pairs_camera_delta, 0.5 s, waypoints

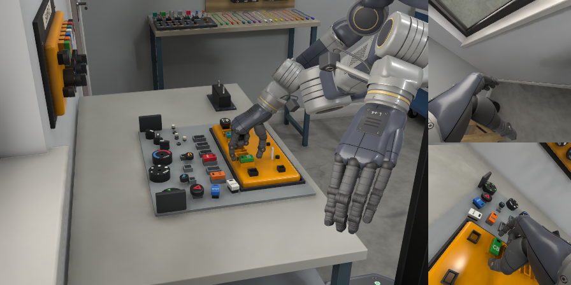R 85 34 1310, 0 90 44, -98 9 -19, 35, tips 15 12 124, 15 81 125, 6 45 67, -10 41 59, -22 41 53. L 195 82 709, 1 90 45, 58 -37 73, 96, tips 15 12 123, 21 -106 124, 4 -106 125, -13 -107 122, -28 -104 102. Base. Camera 673, -1 -90 -45

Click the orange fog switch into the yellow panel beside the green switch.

R: position x=-53 y=-14 z=-46 rotation rx=+0.5 ry=-0.3 rz=-0.5 grip=+2 thumb thumb_x=+0 thumb_y=-2 thumb_z=+0 index index_x=+0 index_y=+2 index_z=+0 middle middle_x=+0 middle_y=-1 middle_z=+6 ring ring_x=+0 ring_y=+0 ring_z=+5 little little_x=+0 little_y=-1 little_z=+5 | L: position x=+0 y=+0 z=+0 | base forward=+0 left=+0 turn_left=+0.0
